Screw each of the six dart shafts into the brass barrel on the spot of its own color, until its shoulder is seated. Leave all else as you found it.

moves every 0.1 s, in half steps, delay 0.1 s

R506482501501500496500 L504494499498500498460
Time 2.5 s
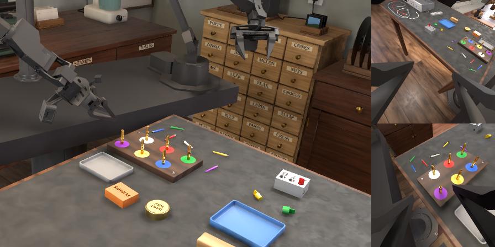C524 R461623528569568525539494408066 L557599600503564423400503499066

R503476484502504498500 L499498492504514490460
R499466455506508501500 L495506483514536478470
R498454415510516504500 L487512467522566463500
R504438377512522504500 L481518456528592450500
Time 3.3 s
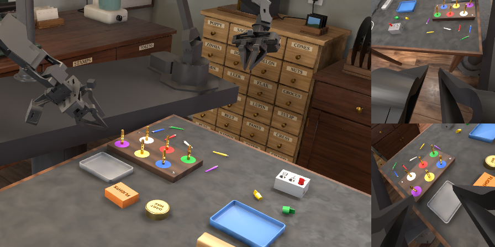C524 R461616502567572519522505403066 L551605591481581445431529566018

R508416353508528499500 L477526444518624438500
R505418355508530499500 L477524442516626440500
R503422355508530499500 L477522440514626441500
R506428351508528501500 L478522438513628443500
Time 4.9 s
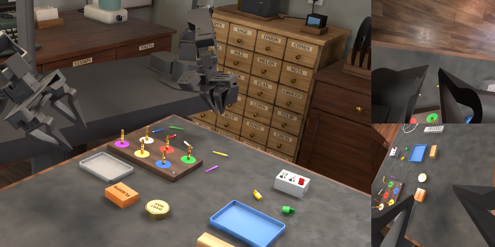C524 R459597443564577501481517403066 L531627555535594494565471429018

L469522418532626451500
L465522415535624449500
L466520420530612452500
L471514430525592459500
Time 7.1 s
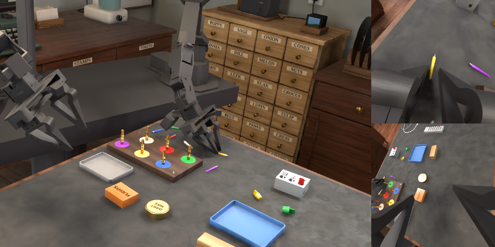C524 R459597443564577501481517403066 L531643530556578474457500409018

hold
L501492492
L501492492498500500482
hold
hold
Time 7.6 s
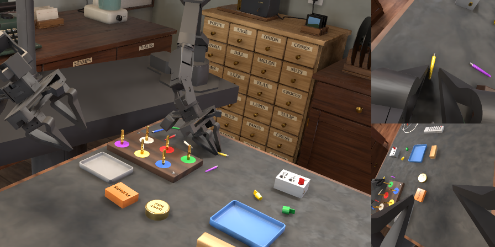C524 R459597443564577501481517403066 L531644530556578473457500410006

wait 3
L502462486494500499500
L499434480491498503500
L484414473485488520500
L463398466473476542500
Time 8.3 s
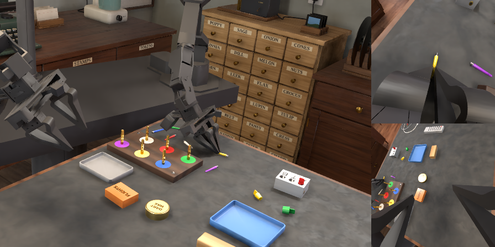C524 R459597443564577501481517403066 L531643530556578474457502410004

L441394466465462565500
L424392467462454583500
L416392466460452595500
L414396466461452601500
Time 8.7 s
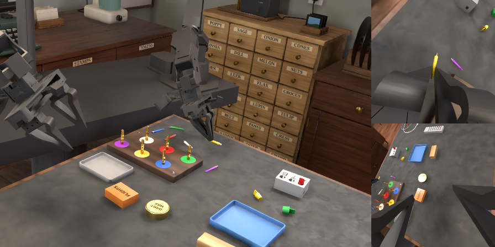C524 R459597443564577501481517403066 L524632527537589473475482405005

L414408468465452604500
L411418471471450605500
L407426471475448603500
L407436473479448604500
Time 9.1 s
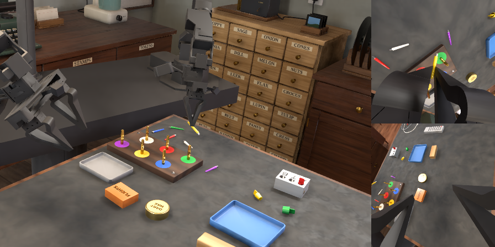C524 R459597443564577501481517403066 L510622524493593464516466408004

L405456472485444603500
L411472473490444600500
L425482476496448585500
L443494479500458565500
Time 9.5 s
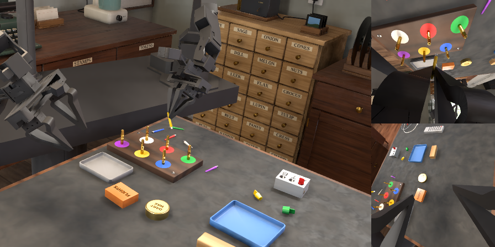C524 R459597443564577501481517403066 L494617521456575451558481421004

L464496484501472541500
hold
hold
hold
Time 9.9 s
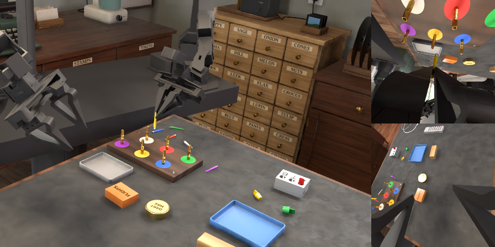C524 R459597443564577501481517403066 L487617519447562443574501432004

hold
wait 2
L483494483500498498500
L466494470503498496500
L457496465503498496500
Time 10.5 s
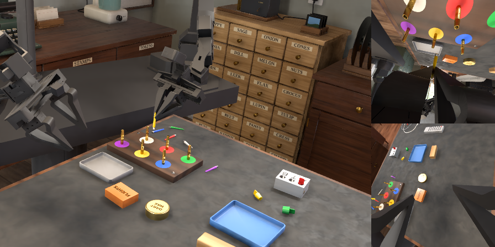C524 R459597443564577501481517403066 L487617518447562442574502433004

L458500471501500496500
L475508482500500498500
L489510492500500498500
L497504493
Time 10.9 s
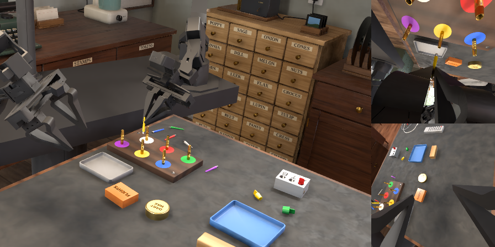C524 R459597443564577501481517403066 L480620515448565445575503434004

L499496494498500500500
hold
hold
hold
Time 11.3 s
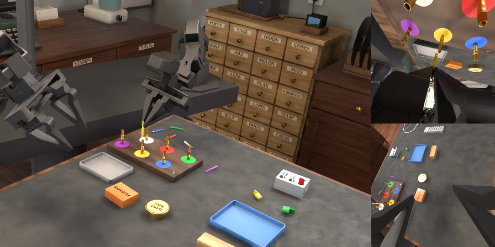C524 R459597443564577501481517403066 L480622515448566445575504434004

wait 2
L504490490
L506492489
L508498489498500500500
L507500493498498500500
L505502495
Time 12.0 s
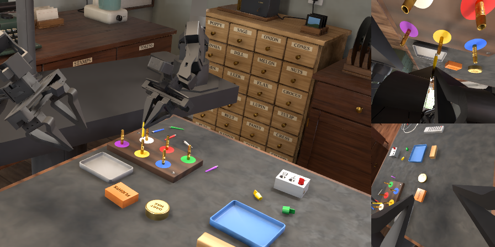C524 R459597443564577501481517403066 L481623515448566446575504434004

L505504497
L505506497
hold
hold
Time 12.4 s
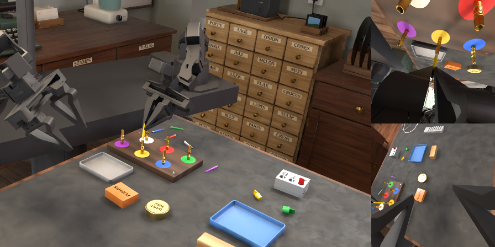C524 R459597443564577501481517403066 L481623515449566445575504434004

L506506503502500498500
hold
L505508505
L505508505502500498500
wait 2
L504504503502512498500
L504502503500524498500
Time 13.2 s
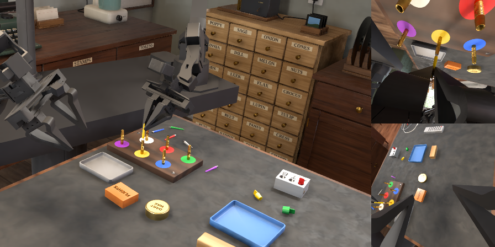C524 R459597443564577501481517403066 L481623515448566445575504434004

L504500501500536498500
L504498501500542500500
L504498501500546500500
L504498499500548500500
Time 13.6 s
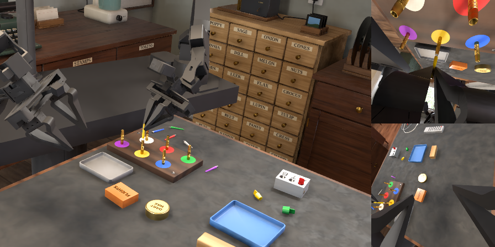C524 R459597443564577501481517403066 L481624515441566454564504423004

L504498499500552498500
L504496499498556498500
L504492499498564500500
L502488498496572499500
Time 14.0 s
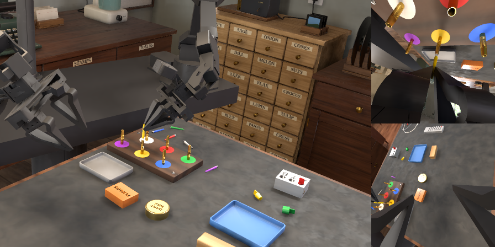C524 R459597443564577501481517403066 L481624515430566472540504409004

L500488498496580499500
L498484500496584499500
L496478499496584501500
L494470499494580501500
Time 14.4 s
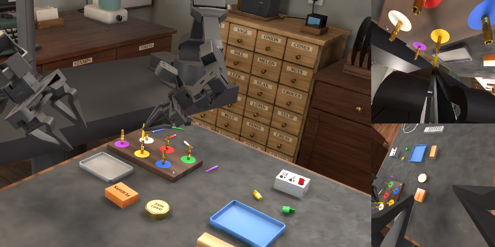C524 R459597443564577501481517403066 L482624515425566503500504400004

L494470499494560501500
L492468499
hold
hold
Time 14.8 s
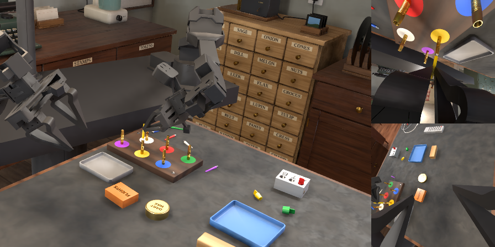C524 R459597443564577501481517403066 L482624516431566528465504406004

L492468499493504503516
hold
hold
hold
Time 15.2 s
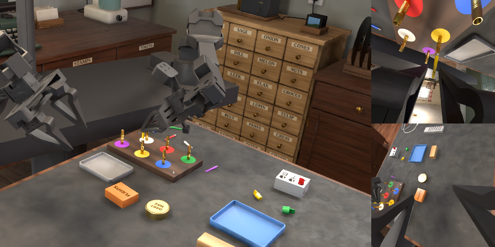C524 R459597443564577501481517403066 L482624516431566530464504407020

L495470495490486486500
L497468495482460461500
R505484497 L499460494474434433500
L497454493476414421500
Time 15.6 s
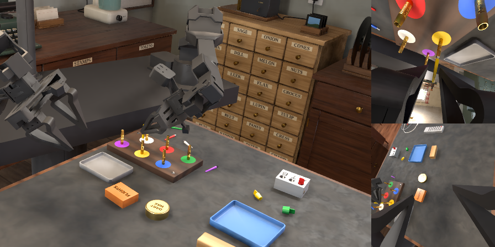C524 R459597443564577501481517403066 L482626516434571525471507405020

L495460493482402422500
L498466489491396432500
L500468486500392439500
L506478489508390449500
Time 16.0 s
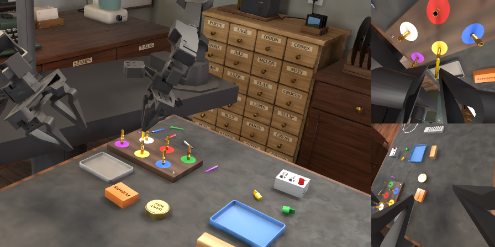C524 R459597443564577501481517403066 L481624516468594495528504404020

L507488493515388458500
L507490493517386470500
L507496495515382480500
L507490495510378489500
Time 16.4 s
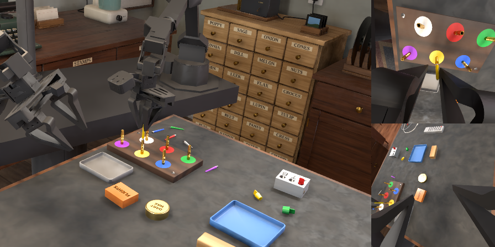C524 R459597443564577501481517403066 L482625516498600494582498443020

L503484492501376494500
L502478490494374499500
L500472488490374500500
L498470488488374502500
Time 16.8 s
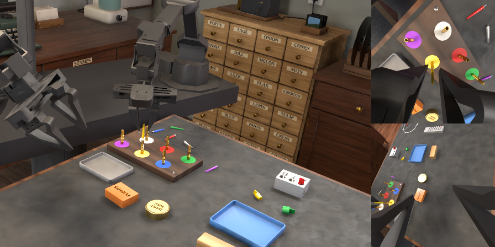C524 R459597443564577501481517403066 L483625516505600501599495514020

L498470489488374502500
L500472490487372504500
L500470490487374504500
L499468492485372504500
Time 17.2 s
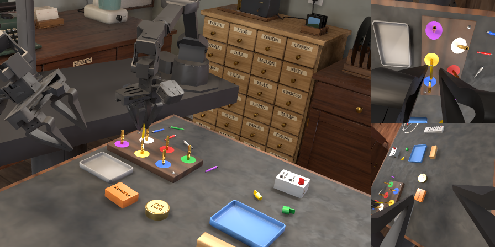C524 R459597443564577501481517403066 L483624515505600500562497578020

L499468492485372504500
L499466492485372506500
L501466494487374506500
L503466494487372506500
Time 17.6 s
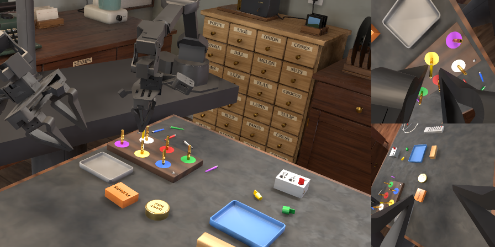C524 R459597443564577501481517403066 L483624515505600500490501600020

L505464495487372506496
L505464495487372506500
L503460494487382506500
L501460494487418504500
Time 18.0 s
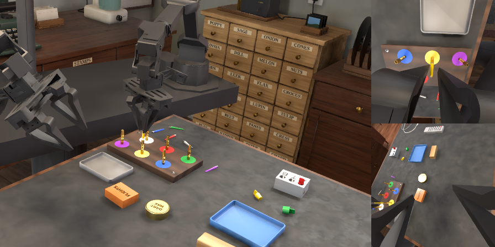C524 R459597443564577501481517403066 L483625515504600500424503565016

hold
hold
L499460492
hold
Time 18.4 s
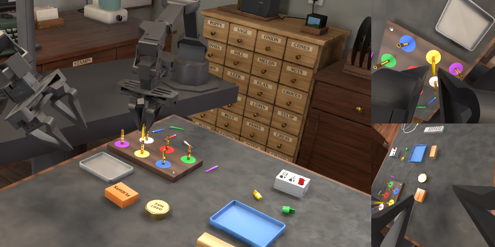C524 R459597443564577501481517403066 L483625515504600500406504535016

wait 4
L498476486491500503500
L499488482493500505500
L497492481
L499492484495508503484
L500490486496548501500
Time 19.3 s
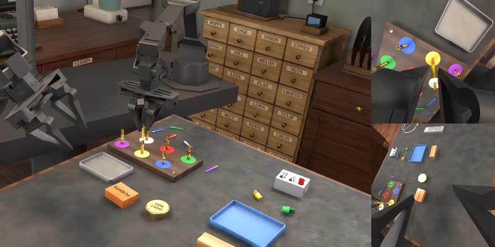C524 R459597443564577501481517403066 L483626515503600499406503535016

L498484488496594499500
L498480489498628500500
L498474489496638497500
L498474489496642497500
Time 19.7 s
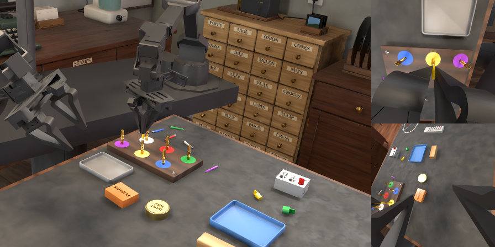C524 R459597443564577501481517403066 L483626514503600499438502579004

L497474491498642498500
L497472491498644498500
L497472491498642500500
L497472491498642500500
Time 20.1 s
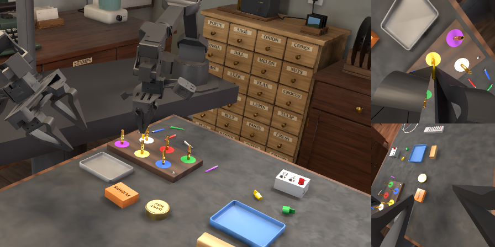C524 R459597443564577501481517403066 L483626514503600499519500598004

L497472493498642498500
L497472493498642498500
L497472493498642498500
L497472493498644498500
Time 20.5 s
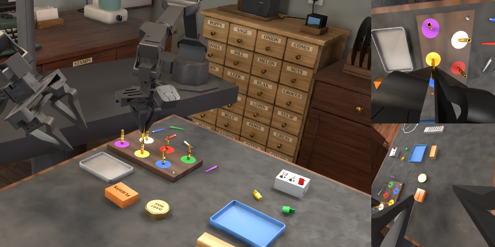C524 R459597443564577501481517403066 L483626514503600499586498550004

L497472493498644498500
L497472493498644498500
L499474494498642498500
L499472496498642498500
